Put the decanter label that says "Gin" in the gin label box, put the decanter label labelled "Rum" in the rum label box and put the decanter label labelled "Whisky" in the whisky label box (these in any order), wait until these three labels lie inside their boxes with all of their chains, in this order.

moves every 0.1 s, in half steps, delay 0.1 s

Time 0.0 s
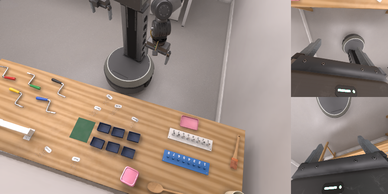C563 R445704493500600500588500453110e386617503 L526704415500600500412500547110e570612453

hold
B503500502
B509500508
B518500517
B528501525
L501504494 B537501533
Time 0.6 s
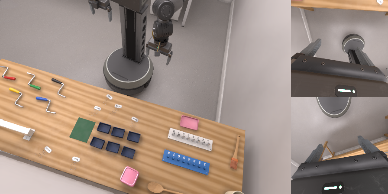C563 R445704486500600500590500457110e386617493 L530704411500600500410500543110e572612451

B545502539
B551502545
B557503550
R502500500 B562503554
L502502498 B565503556
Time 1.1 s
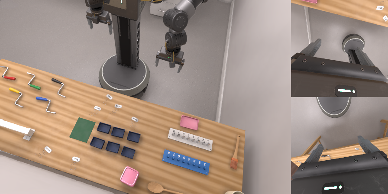C563 R448704458500600500596500472110e388617461 L543704398500600500404500529110e578612445

B569504560
B569504561
B569504560
B566504558
B563503555
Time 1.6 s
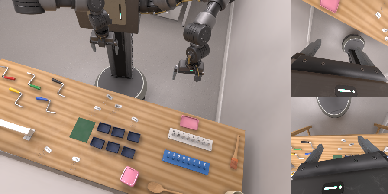C563 R461704415500600500600500496110e404617399 L569704381500600500400500504110e591612435

B559503550
B554503548
B548502542
B540502533
R499498504 B532501527
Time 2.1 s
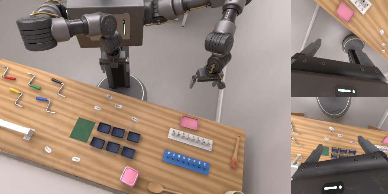C563 R476704389500600500599500513110e422617363 L588704373500600500401500487110e600612431

L497496503 B522501519
B513501511
R496498505
hold
hold
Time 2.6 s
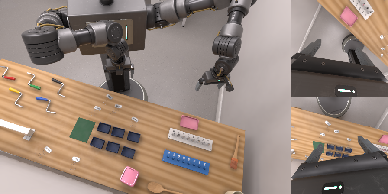C563 R479704383500600500599500517110e427617355 L592704371500600500401500483110e602612429

hold
hold
hold
L498500499
hold
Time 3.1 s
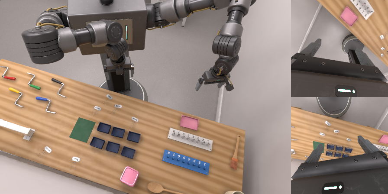C563 R479704383500600500599500517110e427617355 L592704371500600500401500483110e603612429

hold
hold
B500500500
E488505
E462516
E429531
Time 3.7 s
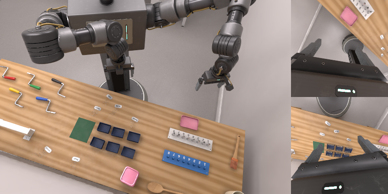C563 R480704383500600500599500517110e427617355 L592704371500600500401500483110e603612429

E401543
E388548
E393546
E417536
E450521
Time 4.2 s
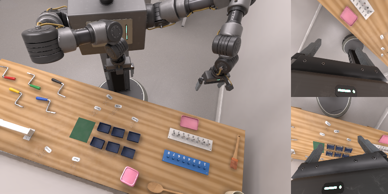C563 R479704383500600500599500517110e427617355 L592704371500600500401500483110e603612429

hold
hold
hold
hold
hold
hold
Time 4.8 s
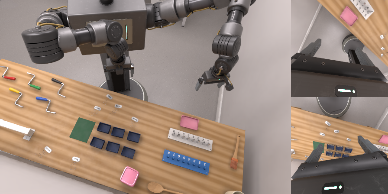C563 R479704383500600500599500517110e427617355 L592704371500600500401500483110e603612429

R496506501500512500460
R494514501500526500460e499496502
R488526503500542500460e499494502
R482536502500554500460e499508496
R479542505500560500460e501524485
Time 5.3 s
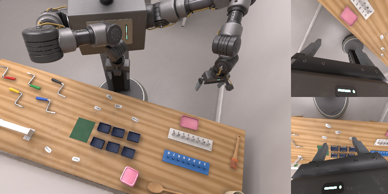C563 R477709384500600500600500490070e427617355 L592704371500600500401500483110e603612429

R479544505500562500464e502532481
R478544503500562500500e504532483
R478544503500562500500
R479544505500562500500
R479544505500562500500
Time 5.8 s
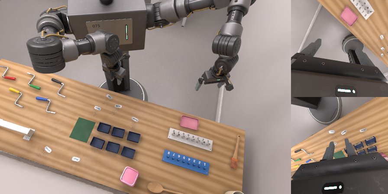C563 R472719385500600500583500444034e428624351 L592704371500600500401500483110e603612429

R481544505500560500500
R481544505500562500500
R481544505500562500500
R481544505500560500500e506530492
R481544505500560500500
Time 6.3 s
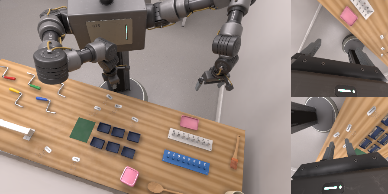C563 R467732386500600500536500407034e429635347 L592704371500600500401500483110e603612429

R481544505500562500500
R481544505498562500500
R479544505498562500500
R481544505500562500500
R482544504500560500500
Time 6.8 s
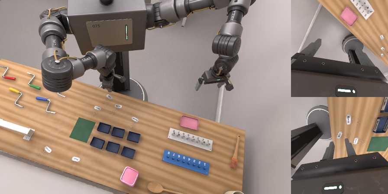C563 R462743387500600500481500402034e430645344 L592704371500600500401500483110e602612429

R482546502500560500500
R481544505500558500500
R481544505500550500500e501542496
R482542504500536500500e501540498
R488534503500520500500e501528498
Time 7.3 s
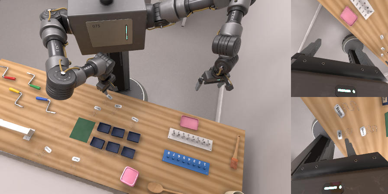C563 R457755388500600500440500420034e430657343 L592704371500600500401500483110e602612429

R492520502e497520497
R496508501e500512500
Re500504500
R500500500
hold
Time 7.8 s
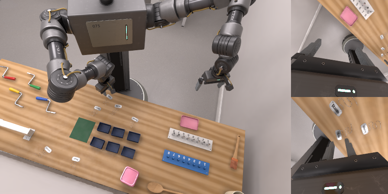C563 R456758388500600500437500422034e430659342 L592704371500600500401500483110e603612429

hold
R502512500
R502528500
R502546501
R502556501
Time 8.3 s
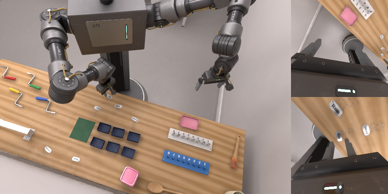C563 R457763388500600500437500422034e430665342 L592704371500600500401500483110e603612429

R502554501
R500544500498500499500
R500528500
R500518500
R500508500
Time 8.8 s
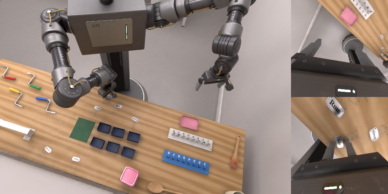C563 R457773388500600500437500422034e430675343 L592704371500600500401500483110e603612429

hold
hold
R500500500502500500483
hold
hold
hold
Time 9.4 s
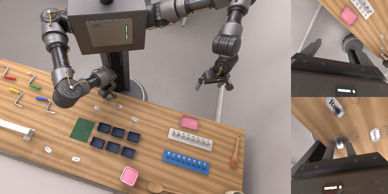C563 R457774388500600500437500422028e429675342 L592704371500600500401500483110e603612429

hold
hold
hold
R498486499
R497468495
R494438483500498500500
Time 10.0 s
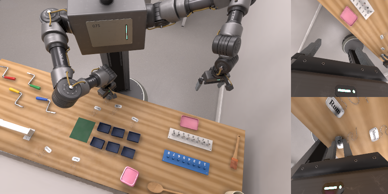C563 R457772388500600500437500422022e429675342 L592704371500600500401500483110e603612429

R490414474500494500500e478404493
R486402464500490502500e462392495
R485402462500486502500e448394496
R486400466500484500500e443400503
R489398472499484496500e444398513
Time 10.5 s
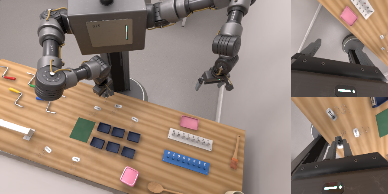C563 R454747380500600500445500417022e419647341 L592704371500600500401500483110e603612429

R495398481497484497500
R504400481498484499500
R517414459500484498500
R528438434499484496500
R535464412499486496500
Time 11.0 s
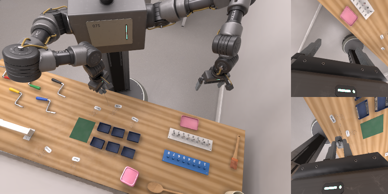C563 R456724370503600498458500409022e405627345 L592704372500600500401500483110e602612429

R539484403499486496500
R542496400499484496500e499508496
R543500402497484497500
R540502408497484495500
R536504416497486495500
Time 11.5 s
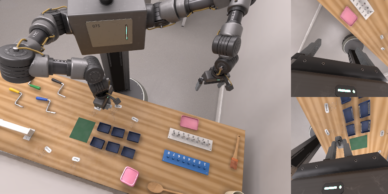C563 R467721346507600499471501404022e405629344 L592704371500600500401500483110e603612429

R529504430497488495500
R524502443497492497500
R516502461498496499500
R510500479498498499500
R504500493
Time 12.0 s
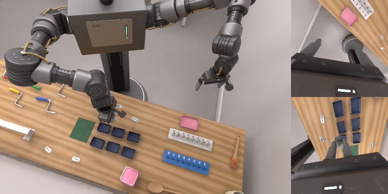C563 R472722333510600498477500403022e408632344 L592704371500600500401500483110e603612429

R501500498
hold
hold
hold
hold
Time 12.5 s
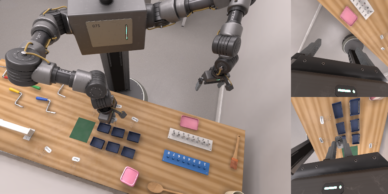C563 R472722332510599498477500403022e408632344 L592704371500600500401500483110e603612429

R500504500501500504500
R500512500501500506500
R502522500502500508500
R500530500502500508500
R500544502502500508500
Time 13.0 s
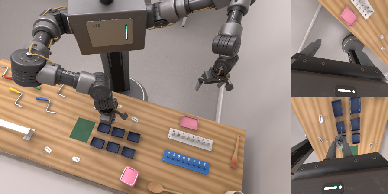C563 R473726332505600499477500403022e413634343 L592704371500600500401500483110e603612429

R500556502501500506500
R500564500501500506500
R500568500501500506500
R500566500
R500560502
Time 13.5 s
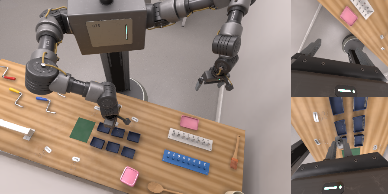C563 R473742333500600500477500403022e419645341 L592704371500600500401500483110e603612429

R500556500e511536495
R500558500e514536497
R503556495
R510556489
R513554487
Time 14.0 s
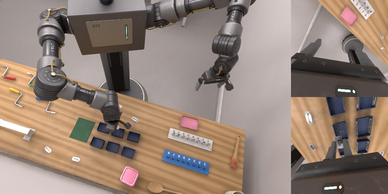C563 R474757332500600500477500403022e422655340 L592704371500600500401500483110e603612429

R511548487
R508536490
R504524493
hold
hold
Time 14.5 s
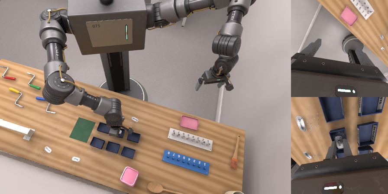C563 R476766329500600500477500403022e426662341 L592704371500600500401500483110e603612429

hold
R500500500
hold
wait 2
R500502500
R500504500
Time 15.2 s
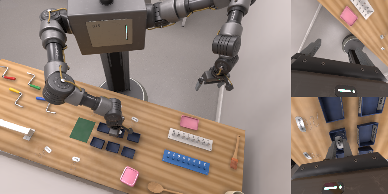C563 R476766329500600500477500403022e426662341 L592704371500600500401500483110e603612429

R500508500
R500510500
R500510500
R500510500
R500510500
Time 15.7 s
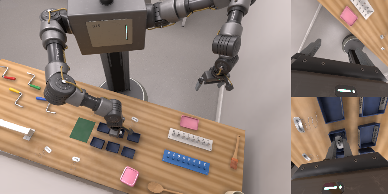C563 R476768329500600500477500403022e426664341 L592704371500600500401500483110e603612429

R500510500
R500510500
R498510500
R498510500
R500510500
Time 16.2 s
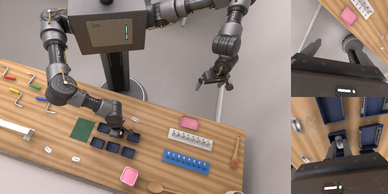C563 R476771329500600500477500403022e427666341 L592704371500600500401500483110e603612429

R500508500
hold
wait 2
R500500500500498500514
hold
R500500500500500500500
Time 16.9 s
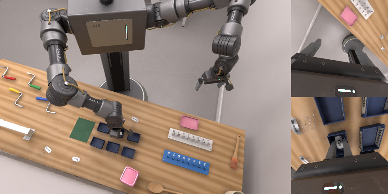C563 R476772329500600500478500402022e427667341 L592704371500600500401500483110e603612429

hold
R498500500500500500496
hold
hold
hold
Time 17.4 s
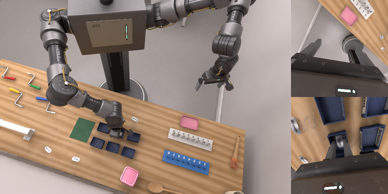C563 R476772329500600500478500402023e427667341 L592704371500600500401500483110e603612429

hold
R500484502500502500500
R499466504
R493436514500504500500
R484414528500506500500
R471416552500506500500
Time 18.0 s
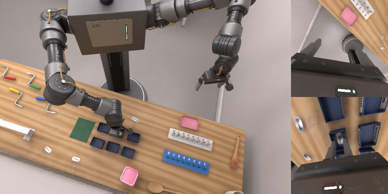C563 R475763331500600500476500403023e423658340 L592704371500600500401500483110e603612429

R458434574500506500500
R450452586500508500500e454456498
R449460590500508500500
R448468592502506501500
R448470594502506501500
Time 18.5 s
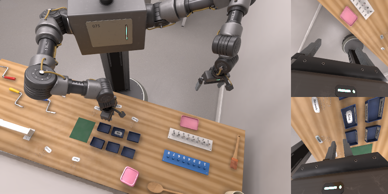C563 R464748350500600499470499405023e412647340 L592704371500600500401500483110e603612429

R446472595502506501500
R449474590500506500500
R461480569502506500500e499476506
R474488545502504501500e505482505
R489494521
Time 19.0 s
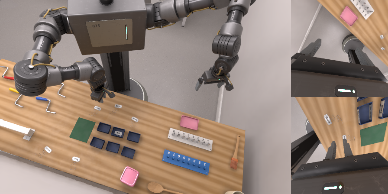C563 R452742371501600499465500406023e409641341 L592704372500600500401500483110e603612429

hold
R500500500
hold
hold
B500500505
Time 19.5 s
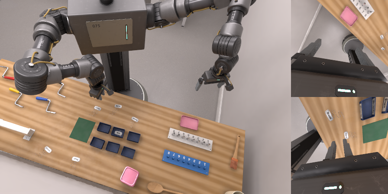C563 R451741373500600500465500406023e410641341 L592704371500600500401500483110e603612429

B500500518
L502500502 B500500536
B500500550
R505498503 L505500505 B500500559
B500500559
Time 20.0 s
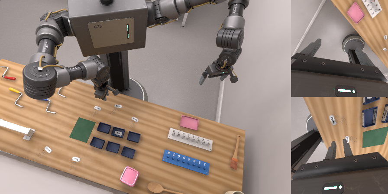C563 R462741372500600500476500403023e427641335 L602704387500600500404500471110e606612450

B500500553
B500500541
B500500523
L496500496
R496502498 L496500494
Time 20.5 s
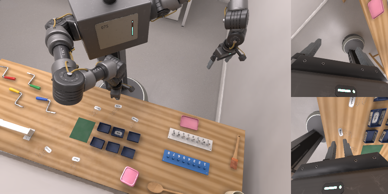C563 R475741373500600500491500400023e444641331 L611704410500600500410500457110e606612468

hold
hold
hold
hold
R494528500500502500511
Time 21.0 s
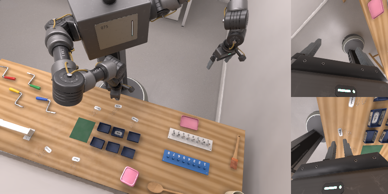C563 R475741373500600500491500400023e443641331 L611704409500600500409500458110e606612467

R488558498
R488574498500502500500
R492568498500502500500
R494542500
hold
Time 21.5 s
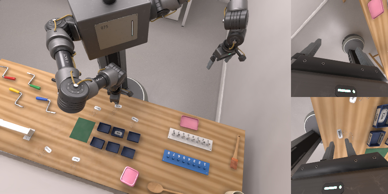C563 R473756373499600500489500401034e444656329 L611704409500600500409500458110e606612467

R500500500
hold
hold
R500510500
R500522500500500498500
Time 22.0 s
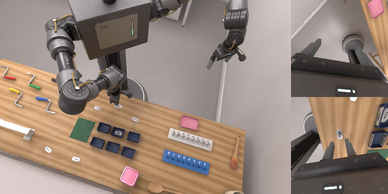C563 R473756373500600500489500401034e444657329 L611704409500600500409500458110e606612467

R502536500
R500546498
R500552498e504542500
R500550500
R500542500
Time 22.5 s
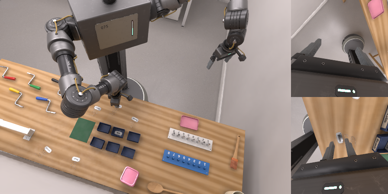C563 R473767372500600500489500401034e444667329 L611704409500600500409500458110e606611467

R500534500
R500522500
R500514500
hold
hold
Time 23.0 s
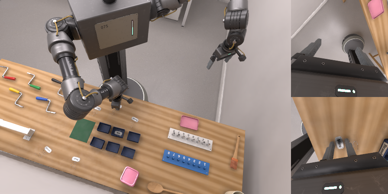C563 R473774372500600500489500401034e444672329 L611704409500600500409500458110e606611467

hold
hold
R498502500502500500483
R498500500
R500500500500500502500
hold
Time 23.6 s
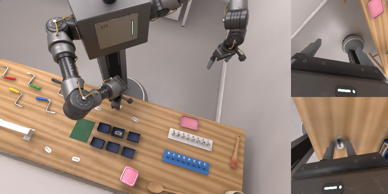C563 R473774372500600500489500401023e444672329 L611704409500600500409500458110e606611467

hold
hold
hold
hold
R498486500502502498500
R496466496
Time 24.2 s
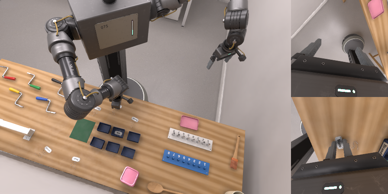C563 R473773372500600500488500401022e444671329 L611704409500600500409500458110e606611467

R491436482500504500500
R485410469500504500500
R483396461500506500500
R481394461500506500500e442394496
R483392467500506502500e448392506
